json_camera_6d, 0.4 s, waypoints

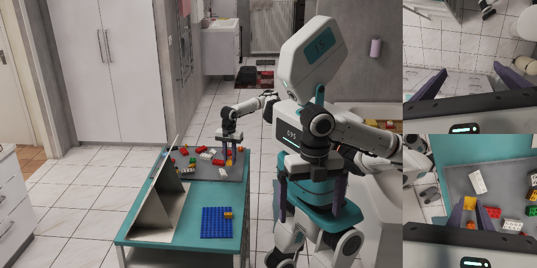R 141 136 1890, 5 90 44, -92 -13 38, 30. L 273 202 961, 6 90 44, 99 -10 7, 128. Base. Camera 1016, -6 -90 -44
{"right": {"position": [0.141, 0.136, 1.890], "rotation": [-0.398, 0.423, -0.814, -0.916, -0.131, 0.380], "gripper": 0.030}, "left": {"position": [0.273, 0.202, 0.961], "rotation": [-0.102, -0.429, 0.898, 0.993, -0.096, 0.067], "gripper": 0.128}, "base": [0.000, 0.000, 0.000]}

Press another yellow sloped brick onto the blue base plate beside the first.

{"right": {"position": [0.097, 0.195, 1.749], "rotation": [-0.260, 0.441, -0.859, -0.964, -0.062, 0.260], "gripper": 0.021}, "left": {"position": [0.273, 0.202, 0.961], "rotation": [-0.102, -0.429, 0.898, 0.993, -0.097, 0.067], "gripper": 0.128}, "base": [0.000, 0.000, 0.000]}
